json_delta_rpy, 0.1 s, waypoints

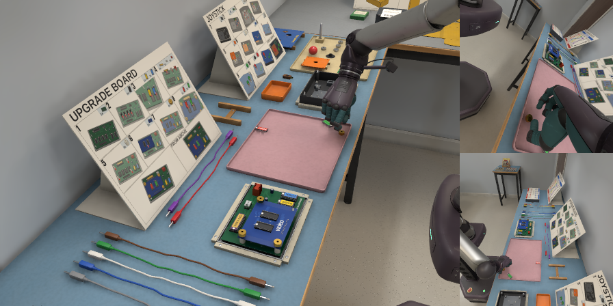R 414 -236 30, 1 1 -100, 17 98 1, 12, tips 17 27 106, 18 66 108, 7 44 75, -10 40 66, -21 39 60. Base. Camera 276 859 693, 33 -75 -57, -92 -39 -3

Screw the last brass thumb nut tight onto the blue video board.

{"arm": {"position": {"x": -1.8, "y": -3.8, "z": -9.5}, "rotation": {"roll": -0.2, "pitch": 0.0, "yaw": 0.0}, "thumb": {"thumb_x": -0.1, "thumb_y": 0.0, "thumb_z": 0.0}, "index": {"index_x": 0.0, "index_y": 0.1, "index_z": 0.0}, "middle": {"middle_x": 0.0, "middle_y": 0.0, "middle_z": -0.2}, "ring": {"ring_x": -0.1, "ring_y": -0.1, "ring_z": -0.4}, "little": {"little_x": -0.6, "little_y": 0.1, "little_z": -1.2}}, "base": {"forward": 0.2, "left": -0.2, "turn_left": 0.0}}
